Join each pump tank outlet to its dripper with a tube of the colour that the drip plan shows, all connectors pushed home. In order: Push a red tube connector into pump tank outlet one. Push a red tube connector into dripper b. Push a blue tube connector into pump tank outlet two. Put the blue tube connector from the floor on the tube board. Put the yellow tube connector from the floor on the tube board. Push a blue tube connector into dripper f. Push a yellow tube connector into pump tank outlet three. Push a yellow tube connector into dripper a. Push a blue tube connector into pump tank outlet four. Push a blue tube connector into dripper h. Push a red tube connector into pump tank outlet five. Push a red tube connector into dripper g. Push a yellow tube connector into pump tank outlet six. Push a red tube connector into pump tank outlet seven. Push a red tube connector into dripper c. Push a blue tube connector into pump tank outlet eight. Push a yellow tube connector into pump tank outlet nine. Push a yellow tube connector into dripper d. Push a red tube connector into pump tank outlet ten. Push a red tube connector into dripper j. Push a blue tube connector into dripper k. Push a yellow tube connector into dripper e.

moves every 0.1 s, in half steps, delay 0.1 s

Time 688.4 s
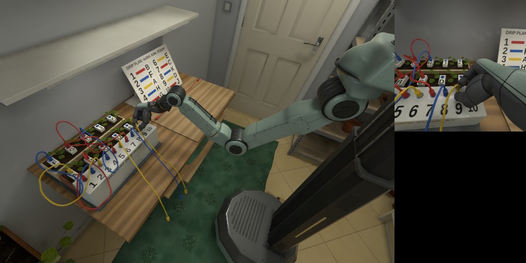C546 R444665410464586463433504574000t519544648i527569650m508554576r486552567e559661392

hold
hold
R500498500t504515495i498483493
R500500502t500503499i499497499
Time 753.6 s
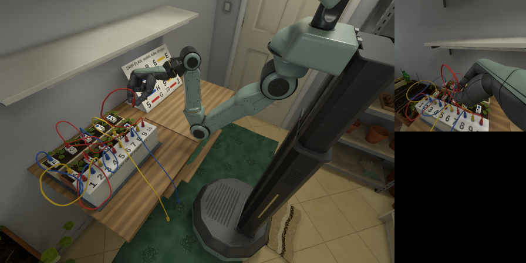C546 R450615397463574444409482536001t520542649i521570650m508554576r486551567e519664416

hold
hold
hold
R475520515504502491500
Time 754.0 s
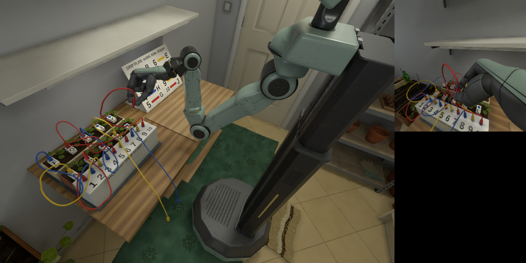C546 R450615397463574444409481536001t520542649i521570650m508554576r486551567e519664416

R451540528507502484500
R442548534509502482500
R442548536510504480500
R442546534509504482500
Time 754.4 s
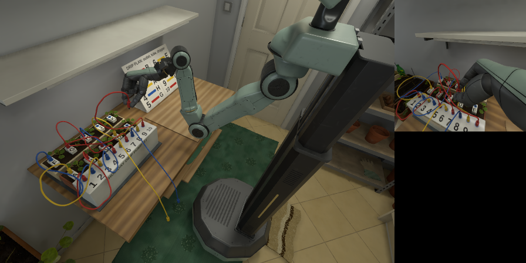C546 R440624403472581449407491537001t520542649i521570650m508554576r486551567e516662416

R441542532507504486500
R440542535506504489500
R438540535505502493500
R438540535504502497500
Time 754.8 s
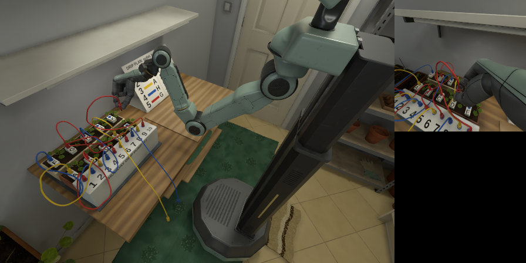C546 R428633411480586453407500538001t520542649i521570650m508554576r486551567e513659418

R438538535
R436536536
R436536536
R440538535
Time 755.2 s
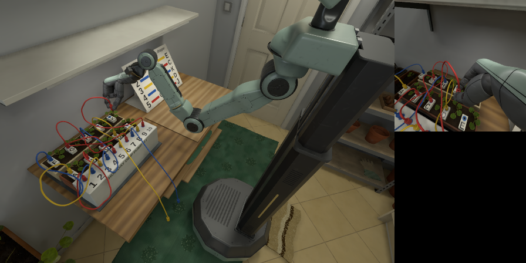C546 R414642419481587454408500538001t520542649i521570650m508554576r486551567e510656420

R443540532
R449542529
R452542526
R454542524
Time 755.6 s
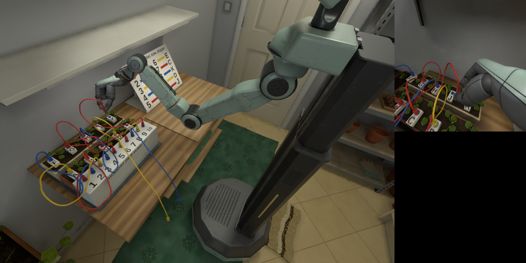C546 R402651426481587454408501538001t520542649i521570650m508554576r486551567e508653422

R461542520
R478526511
R493508504
hold
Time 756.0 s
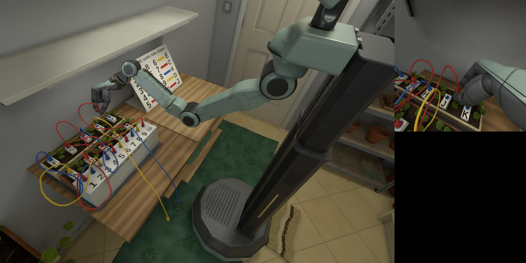C546 R395658429481587454408500538001t520542649i521570650m508554576r486551567e507652423

hold
hold
R486508470
R476518444
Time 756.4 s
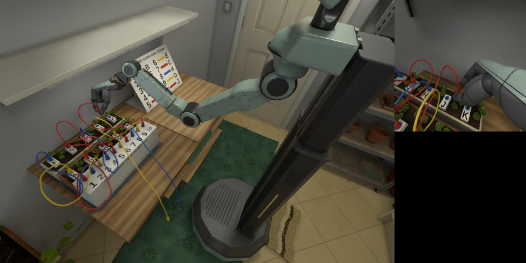C546 R394658429480587454408499539001t520542649i521570650m508554576r486551567e507652422

R480532451
R488540474
R499532494498502500500
R502518500
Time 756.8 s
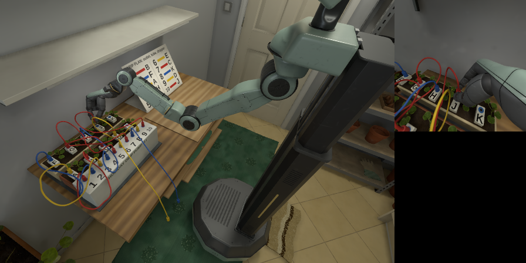C546 R391666420480587454408500539001t520542649i521570650m508554576r486551567e507654418

R500506500
hold
hold
hold
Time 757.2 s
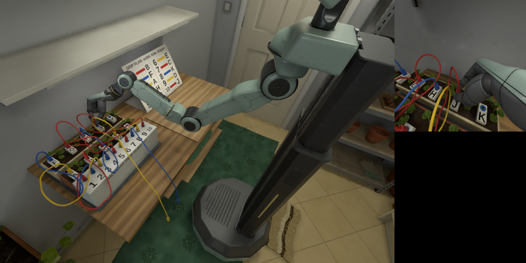C546 R391667420480586454408500539001t520542649i521570650m508554576r486551567e508654418

hold
hold
hold
hold
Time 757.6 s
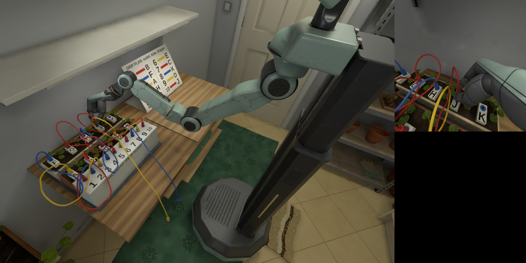C546 R391667420480586454408500539001t520542649i521570650m508554576r486551567e508654418

R500506502
R501512504
R501510504
hold
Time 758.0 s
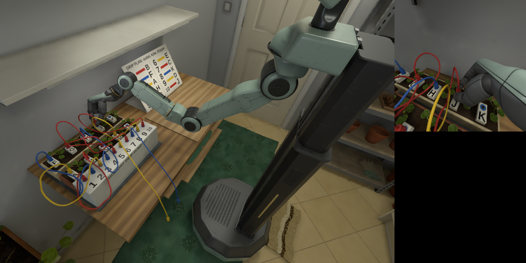C546 R391669420480586453408500539001t521542649i521569650m508554576r486551567e508655418

Rt501515495
hold
hold
hold
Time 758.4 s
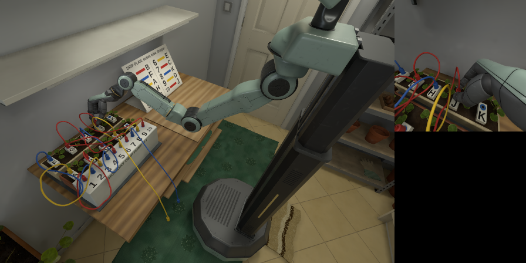C546 R391669420480586454408500539000t521542649i521570650m508554576r486551567e508655418

R500502500
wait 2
R502504500t500517495i503482494
R502506500t501519494i504480493
R500508500t501519493i504480492
R500508500i503480492
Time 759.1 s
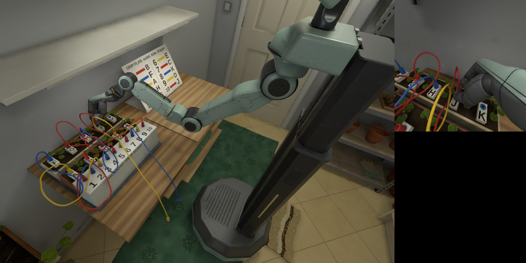C546 R391669420480586454408500539000t520543649i523569651m508554576r486551567e509655418

R500508500500500498500
R500510500
hold
hold
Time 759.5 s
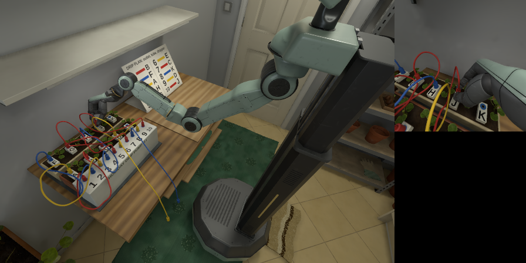C546 R391669420480586453408500539000t520542649i523569650m508554576r486551567e508655418

R500510500502500500500t502524491i503476490m500500501
R500514498t504538483i506464481r500500501
R502520498502500498500t505544478i509458476
R502528500501500496500t505544477i509458475
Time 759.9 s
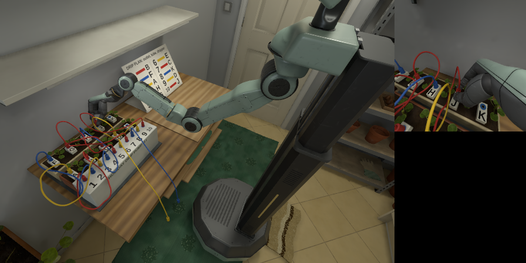C546 R391670420480586454408499539000t520543649i522568650m508554576r486551568e509655418

R502540500501498494500r500500499
R504554499t505543478m500500499
R504552499501500494500
R504540499
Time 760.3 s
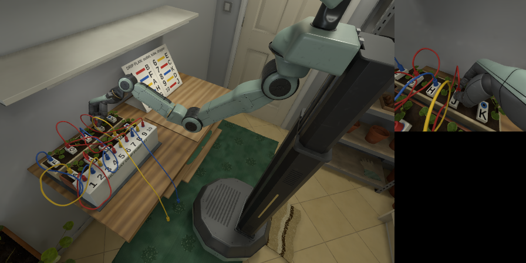C546 R391672420480587454408500539000t521544648i522569650m508554576r486551567e509655418

R500524500501500496500
R500508500502500500500
R500504500
hold
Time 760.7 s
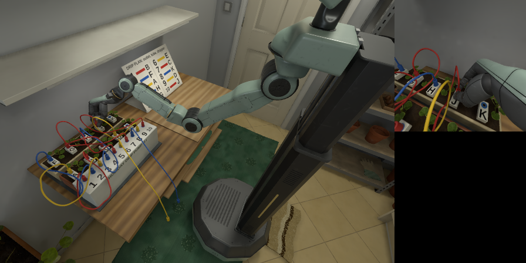C546 R391672420480587455408499539000t521543648i522569650m508554576r486551567e509656417

hold
R500500500t505541479i508460477
R498494500500500500500t504537483i507464482
Rt504534485i506467484
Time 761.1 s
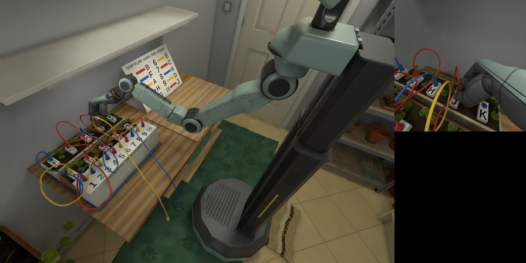C546 R391671420480587455408499539000t520543648i522569650m508554576r486551567e509656417

R500494502t504532487i506469486
Rt504530488i506471487
Rt503529488i505472487
Rt503522492i504479491
R500496500t501508498i501493498
R500498500t500499500i499501500
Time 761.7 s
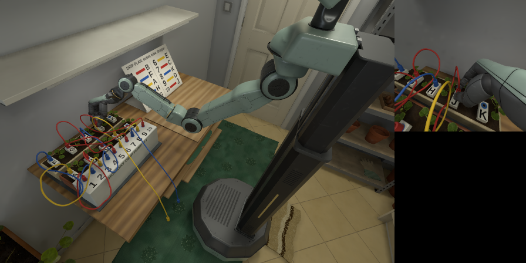C546 R391671420480587455408499539000t520542649i522569650m508554575r486551567e509656417

Ri499501500
R502500500t500499500i499501500
Ri500501500
Rt501498499i500503499
Rt500494499i499507499m500499505r500498504
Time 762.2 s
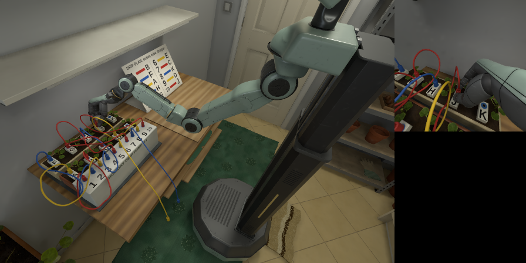C546 R391671420480587455408499539004t519540649i521572651m508554575r486551567e509656417

Rt500495500r501497507
Ri500503500m500499509r501497508
R501496504m500500505r500499507
R511480524t500501500i500499500m499502505r500500505
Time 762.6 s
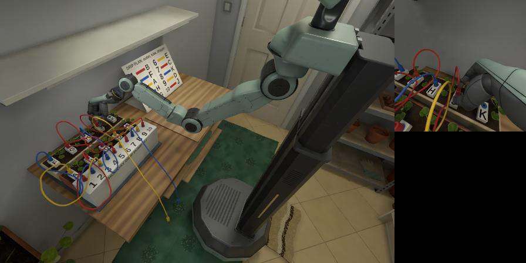C546 R391671420480587455408499539012t519535649i521578650m508553583r487548575e509656418

R521458545t500501500m500500503
R530434549500502500500m500500503
R539418541498504500500r500500501
R556420525500508498500m500500502
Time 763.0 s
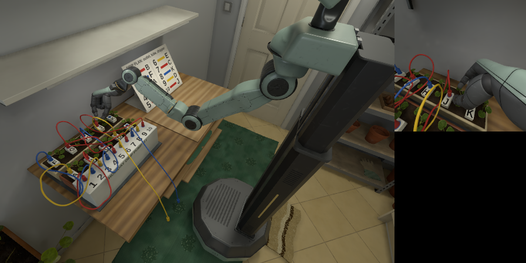C546 R396660429479587455409499540011t520536649i521577650m508553587r487548579e509654423

R573430507500514498500t500497500i500502500
R584442491500518498500
R590454480500520498500m500499501
R591464465500522498500
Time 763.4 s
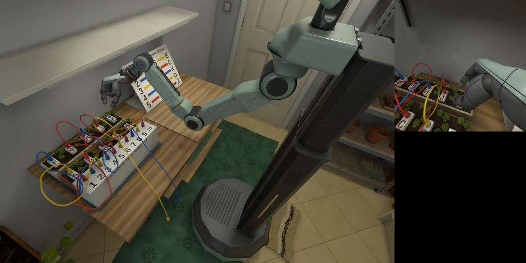C546 R413645430473587458414498551014t519533649i521579650m508553589r487548579e515659421

R590474453498524498500
R590482443498524498500
R591486438500524498500
R591488436495518503500
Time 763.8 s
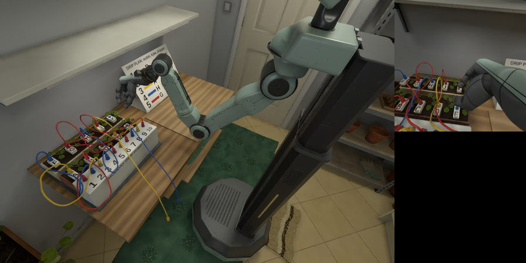C546 R432639420465586463425498567014t519533649i521579650m508552590r487548579e522667411

R588492439488512511500
R579494449486508513500
R565494458488502511500
R543498473483490506500
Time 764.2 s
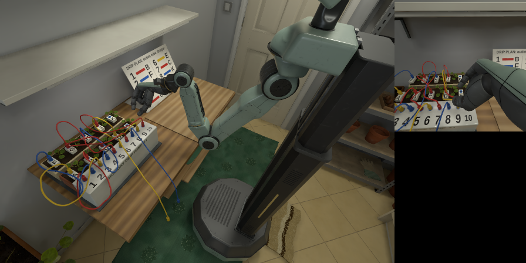C546 R450637408454580461432497574014t519533649i521579650m508552590r487548579e534674405

R525500483478478501500
R522500487473474499500
R526500487473474497500
R520500490481484498500
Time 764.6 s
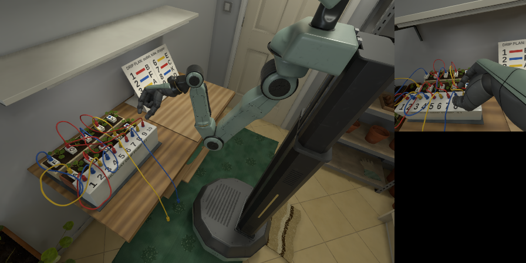C546 R457636403460571442422507563014t519533649i521579650m508552590r487548579e538676411

hold
R500500498498498500500
hold
hold
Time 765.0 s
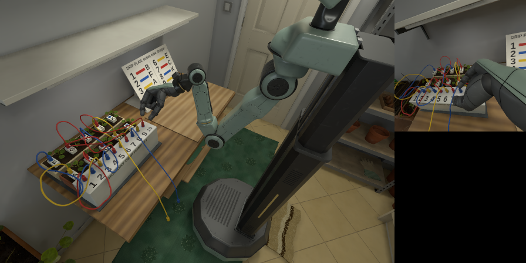C546 R459636401463567436419511558014t519533649i521579650m508552590r487548579e539676412

hold
B494500500
B483500500
B471500500
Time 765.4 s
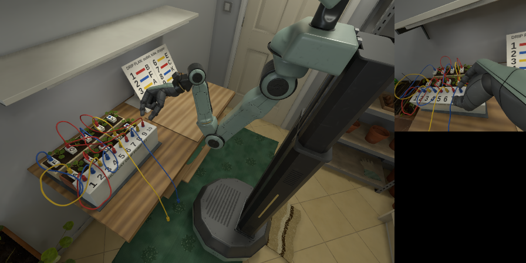C546 R460636401463567436419511558014t519533649i521579650m508552590r487548580e542676410

B461500500
B453500500
B448500500
B447500500
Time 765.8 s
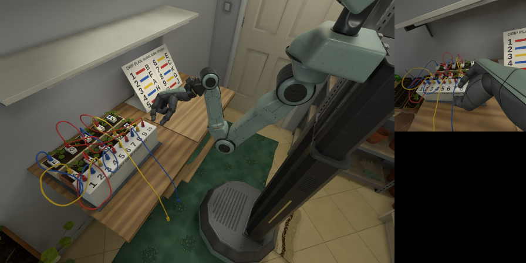C546 R477636392463567436419511558014t519533649i521579650m508552590r487548579e559676401

B449500500
B455500500
B463500500
B473500500
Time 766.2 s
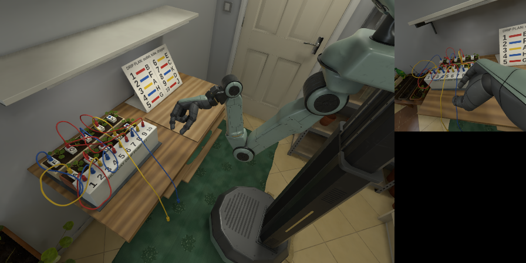C546 R496635382463567436419511558014t519533649i521579650m508552590r487548579e577676392

B486500500
hold
hold
R514514491487494495500 B500500500
